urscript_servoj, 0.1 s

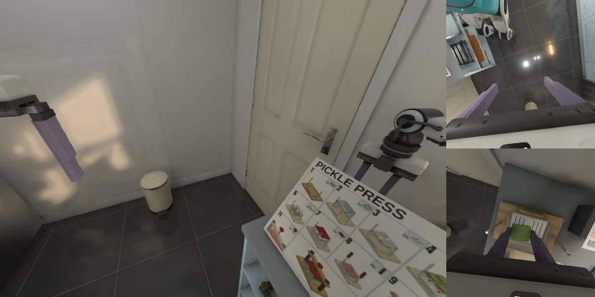R joints 109 54 -116 64 -75 83 63, 550 -457 129, 4 2 -100, -82 -57 -5, 52. L joints 151 65 -119 104 -60 111 -125, 360 355 334, 0 0 -100, -29 96 0, 128. Torso joints 388. Base. Camera 160 3 521, 86 3 -51, 3 -100 0
servoj([1.8964, 0.9427, -2.0222, 1.1246, -1.3069, 1.4424, 1.0910]) # right
rq_move(151) # right
servoj([2.6297, 1.1293, -2.0695, 1.8135, -1.0434, 1.9298, -2.1758]) # left
rq_move(0) # left
set_torso([0.388])
set_base([0.000, 0.000, 0.0000])

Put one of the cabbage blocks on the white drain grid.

servoj([1.8963, 0.9462, -2.0215, 1.1246, -1.3065, 1.4402, 1.0881]) # right
rq_move(153) # right
servoj([2.6290, 1.1260, -2.0696, 1.8130, -1.0426, 1.9302, -2.1743]) # left
set_base([0.000, 0.000, 0.0161])
